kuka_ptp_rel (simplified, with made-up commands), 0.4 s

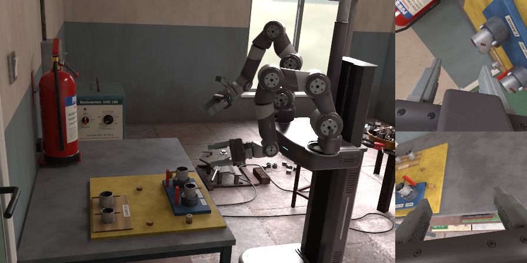R joints 32 -7 29 141 -56 -47 -152, 401 -242 232, 83 20 -52, 13 -98 -17, 94. L joints -19 23 51 119 7 -92 -132, 463 81 148, 96 -20 -19, 1 71 -71, 60. Torso joints 622. Base. Camera 920 1513 760, -25 -91 -33, -97 25 5

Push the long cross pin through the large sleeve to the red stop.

END
